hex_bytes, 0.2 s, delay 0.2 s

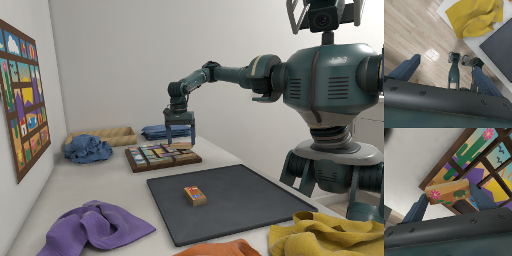R -57 258 1099, 1 100 -1, -97 1 26, 86. L 413 43 500, 0 100 0, -74 0 67, 110. Base. Camera 338, -1 18 98, 100 6 0

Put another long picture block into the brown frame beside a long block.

7318698007FF8079CA434800800800800800800000800800800
